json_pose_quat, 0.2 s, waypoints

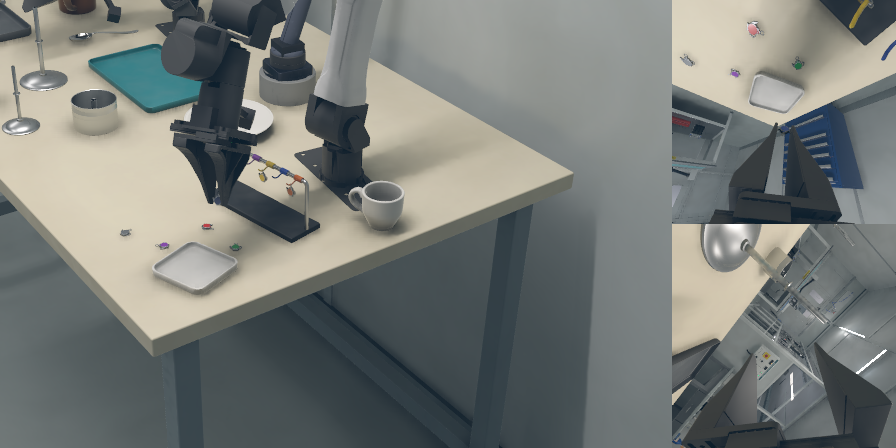R 351 -307 947, 96 24 -17, -9 79 60, 75. L 320 417 917, 37 36 -85, -63 77 5, 17. Camera 837 1608 1696, -43 -73 -53, -87 49 3
{"right": {"position": [0.351, -0.307, 0.947], "rotation": [0.581, 0.157, 0.747, 0.283], "gripper": 0.075}, "left": {"position": [0.320, 0.417, 0.917], "rotation": [0.245, -0.317, 0.909, 0.114], "gripper": 0.017}}

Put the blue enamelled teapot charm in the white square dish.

{"left": {"position": [0.340, 0.422, 0.897], "rotation": [0.268, -0.356, 0.884, 0.141], "gripper": 0.015}}
